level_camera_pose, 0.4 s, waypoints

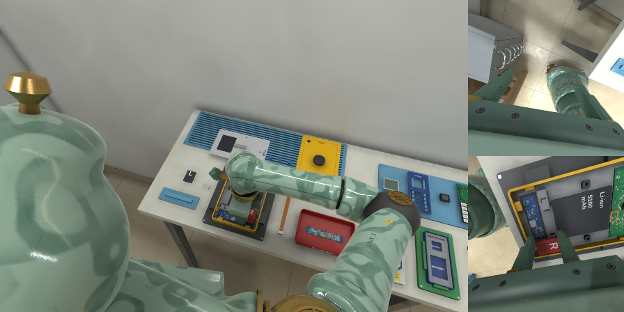R 17 710 320, 0 100 0, 32 0 95, 39. L -440 619 390, 0 100 0, 99 0 -14, 110. Base. Camera 751, -1 81 59, 100 1 0
R504678330500600500532500595039 L390655347500600500599500486110 B500500500

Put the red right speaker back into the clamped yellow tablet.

R505678330500600499531501595034
